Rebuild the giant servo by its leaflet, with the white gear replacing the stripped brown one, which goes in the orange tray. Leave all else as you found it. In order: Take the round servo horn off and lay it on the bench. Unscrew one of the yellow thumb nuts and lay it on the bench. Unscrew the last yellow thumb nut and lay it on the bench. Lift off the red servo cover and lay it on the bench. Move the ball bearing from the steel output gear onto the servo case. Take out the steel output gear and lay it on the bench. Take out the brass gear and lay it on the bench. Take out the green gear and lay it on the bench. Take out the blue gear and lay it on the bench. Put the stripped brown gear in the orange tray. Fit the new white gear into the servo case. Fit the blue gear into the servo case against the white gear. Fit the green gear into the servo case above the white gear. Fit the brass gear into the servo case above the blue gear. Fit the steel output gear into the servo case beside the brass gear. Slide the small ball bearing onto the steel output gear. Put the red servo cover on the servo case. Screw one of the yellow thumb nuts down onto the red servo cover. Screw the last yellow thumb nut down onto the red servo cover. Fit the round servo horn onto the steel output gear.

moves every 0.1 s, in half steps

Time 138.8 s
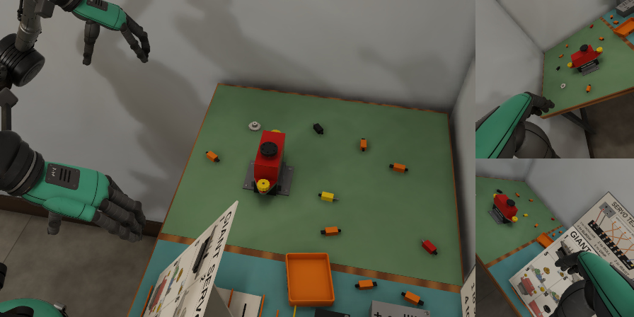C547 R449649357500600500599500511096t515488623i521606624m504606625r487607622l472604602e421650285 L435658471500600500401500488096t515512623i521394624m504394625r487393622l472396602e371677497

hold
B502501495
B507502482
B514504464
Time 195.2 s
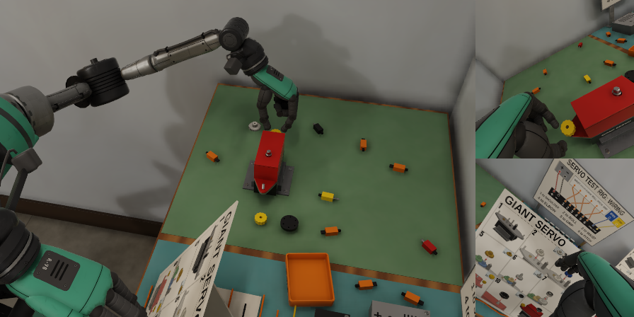C547 R456649323499600500598500478096t515488623i521606624m504606625r487607622l472604602e406650264 L521696459496598479402500519012t515473625i515437625m507456575r490460566l479461560e423683481

L508498479
L499498478i500497500
L498498477
L500500477t503495499
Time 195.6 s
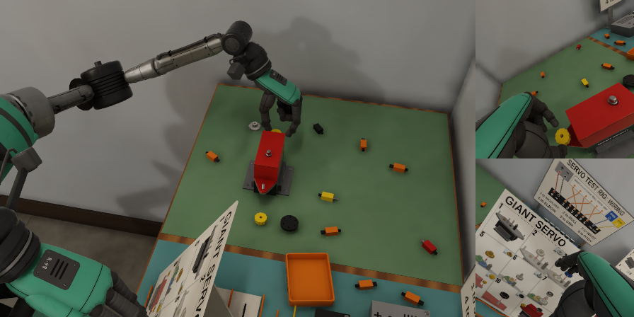C547 R456649323500600500598500478096t515488623i521606624m504606625r487607622l472604602e406650264 L522695455496598480402500519018t513479625i515434625m507456575r490460566l479461560e425683480

L502500482t503493499
Lt503490499
Lt501489498
Lt499489498
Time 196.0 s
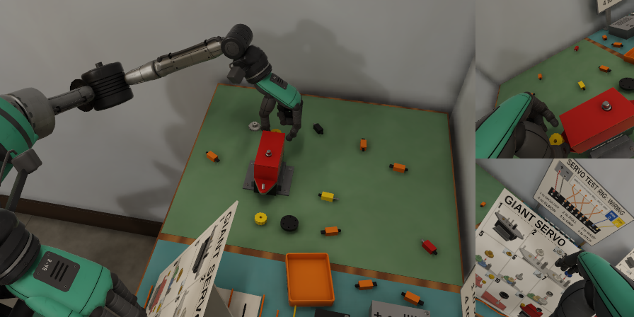C547 R456649322500600500598500478096t515488623i521606624m504606625r487607622l472604602e406650264 L522695452496598480402500519017t518477625i515434625m507456575r490460566l479461560e425684480

Lt497489498
L503500502t496490498
L508500495t495490498
L510500487t494490498
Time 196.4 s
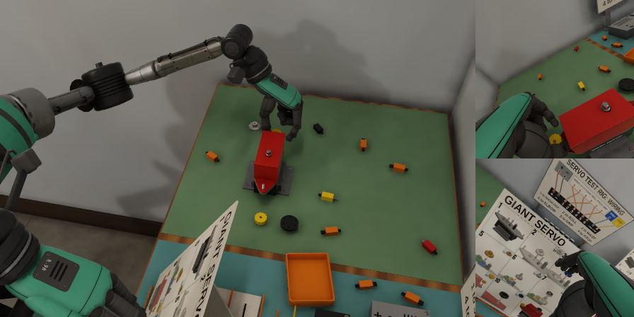C547 R456649322500600500598500478096t515488623i521606624m504606625r487607622l472604602e406650264 L522695452496598480402500519015t519475625i515434625m507456575r490460566l479461560e426684479

L496502488t493490497
L474502496t495495498
L464500508t497500500
L471498520t498503501
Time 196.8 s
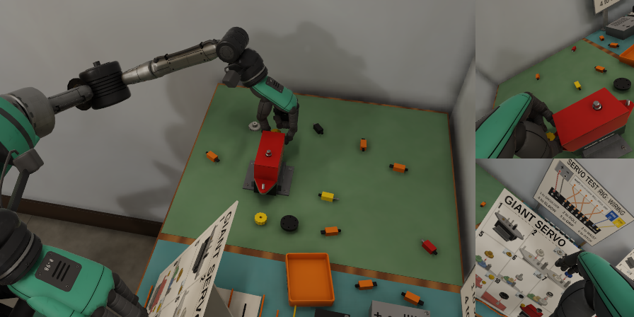C547 R456649323499600500598501478096t515488623i521606624m504606625r487607622l472604602e406650264 L519695450496598480402500519006t513466622i515434625m507456575r490460566l479461560e422684482

L486498522t501506502
L497500520t502506501
L500500523t502505501
L497500528
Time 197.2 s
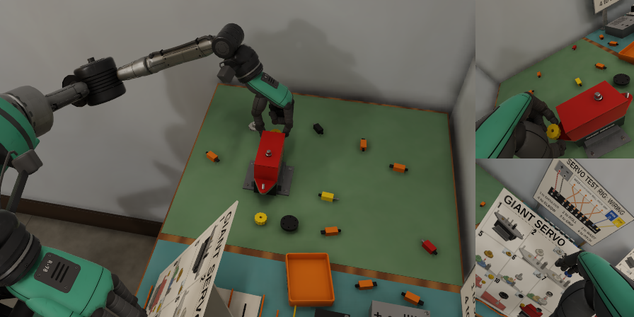C547 R456649322499600500598501478096t515488623i521606624m504606625r487607622l472604602e406650264 L517695453496598480402500520013t514471624i516431626m507456575r490460566l479461560e420683483

L492500532i499504500e485486512
L490500531i499508499
L508500521i499511498
L530498509i501512498
